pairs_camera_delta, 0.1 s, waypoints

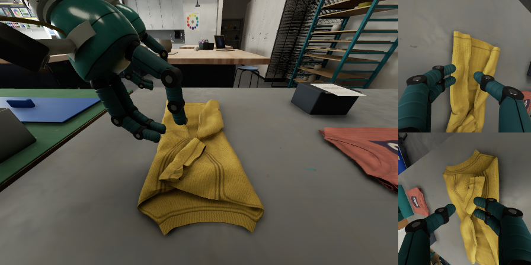R -49 -14 195, 56 74 37, -81 38 45, 30, tips 0 -24 145, 12 23 147, -12 23 146. L -116 -145 355, 37 58 73, 90 -43 -11, 30, tips 0 24 145, 12 -23 147, -12 -23 147. Base. Head 0 35. Camera 198, 0 -82 -57

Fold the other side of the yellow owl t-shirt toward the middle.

R: position x=+15 y=-15 z=-5 rotation rx=+0.8 ry=-7.1 rz=+3.7 grip=+1 thumb thumb_x=+0 thumb_y=-1 thumb_z=+0 index index_x=+0 index_y=+1 index_z=+0 middle middle_x=+0 middle_y=+0 middle_z=+0 | L: position x=+0 y=+0 z=+0 rotation rx=+0.0 ry=+0.2 rz=-0.3 grip=+1 thumb thumb_x=+0 thumb_y=+0 thumb_z=+0 index index_x=+0 index_y=+0 index_z=+0 middle middle_x=+0 middle_y=-1 middle_z=+0 | base forward=+0 left=+0 turn_left=+0.0 | head pan=+0.5 tilt=+0.3
